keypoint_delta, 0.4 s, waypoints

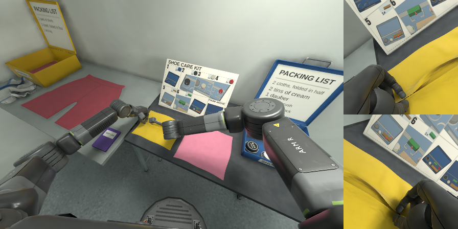R 16 616 399, -8 100 4, 45 0 90, 0, tips 16 37 123, 17 54 124, 6 45 63, -10 43 56, -22 42 51. L -161 617 488, 8 100 -4, -44 0 -90, 0, tips 16 -36 123, 17 -53 124, 6 -45 62, -10 -43 56, -22 -42 51. Base. Head 5 48. Camera 630, 0 75 66, 100 0 0

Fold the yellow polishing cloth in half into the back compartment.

R500482501501501500501501500t501508498i501495498m500500500r500500500l500500500 L500482501498501494502501503t501493498i501506498m500500500r500500500l500500500 B500500500
